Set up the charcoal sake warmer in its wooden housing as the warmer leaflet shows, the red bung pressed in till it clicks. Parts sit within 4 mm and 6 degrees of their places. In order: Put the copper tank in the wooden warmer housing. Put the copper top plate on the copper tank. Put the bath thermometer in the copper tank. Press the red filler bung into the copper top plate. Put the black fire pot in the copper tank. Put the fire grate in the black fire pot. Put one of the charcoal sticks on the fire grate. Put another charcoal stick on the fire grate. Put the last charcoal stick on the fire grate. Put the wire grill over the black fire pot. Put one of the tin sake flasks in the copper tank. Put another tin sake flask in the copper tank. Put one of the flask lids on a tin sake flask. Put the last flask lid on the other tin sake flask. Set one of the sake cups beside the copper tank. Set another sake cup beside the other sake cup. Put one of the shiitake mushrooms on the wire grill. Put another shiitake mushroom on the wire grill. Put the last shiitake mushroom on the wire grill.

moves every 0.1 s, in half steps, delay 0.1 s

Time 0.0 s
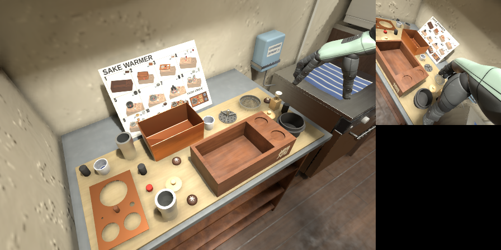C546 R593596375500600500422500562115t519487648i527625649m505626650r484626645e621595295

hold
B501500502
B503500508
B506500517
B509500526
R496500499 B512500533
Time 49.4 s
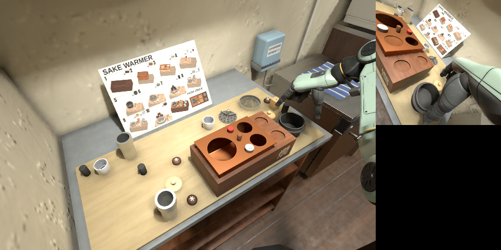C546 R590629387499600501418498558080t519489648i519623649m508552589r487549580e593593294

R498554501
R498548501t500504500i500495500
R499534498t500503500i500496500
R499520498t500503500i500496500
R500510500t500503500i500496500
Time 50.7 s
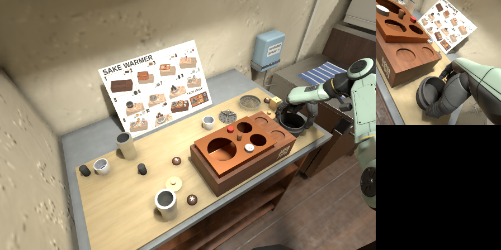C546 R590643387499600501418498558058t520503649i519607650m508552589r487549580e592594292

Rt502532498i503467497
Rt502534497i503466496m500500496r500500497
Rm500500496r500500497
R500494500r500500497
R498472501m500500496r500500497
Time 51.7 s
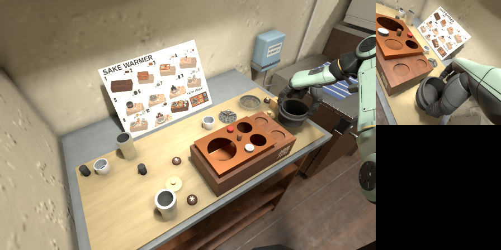C546 R587624388499600501417498555055t520505649i519605650m509552577r487550570e592592295

R439412498498492501500
R428422491498492501500r499502499
R417434482498492501500
R411446476500490500500
R408458466500490500500
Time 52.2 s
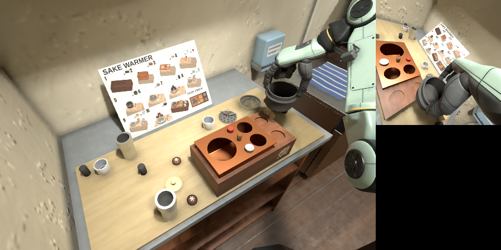C546 R568603385499600501413499548056t520505649i519605650m508553576r486552567e587590302

R406468461499492503500
R407478452499492503500
R409486445499492503500
R414496439499492503500
R416502434501492502500
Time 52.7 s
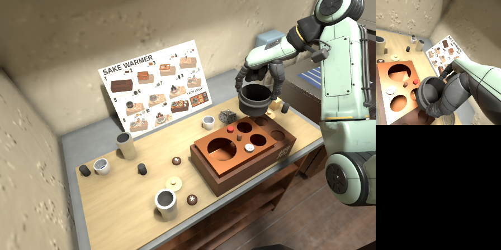C546 R543596373499600501409499541056t520505649i519605650m508553576r486552567e577592298

R421510429500492500500
R426518427498492501500
R433532427499492503500
R443544432499492503500
R463550449
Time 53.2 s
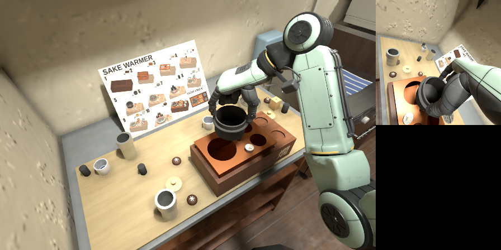C546 R522603353499600501406499535056t520505649i519605650m508553576r486552567e570598284

R480550471
R494532487
hold
hold
hold
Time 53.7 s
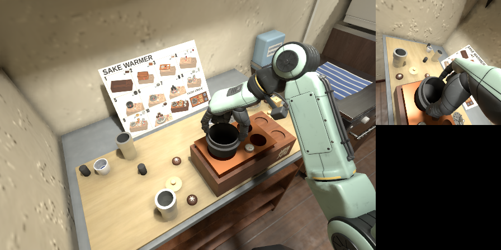C546 R518611347498600500406499533056t520505649i519605650m508553576r486552567e571601273

R497504499502498499500
R497510499
R499516498502500499500
R500516500500504500500
R500512500500516500500
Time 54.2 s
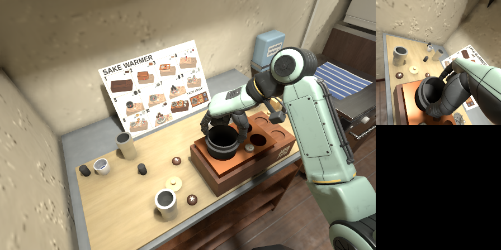C546 R518614347499600501406499533056t520505649i519605650m508553576r486552567e571601272

R502504499500530500500
R502500499503536501500
R499500498503534501500
R499498498500520500500
Rt500533497m500501500
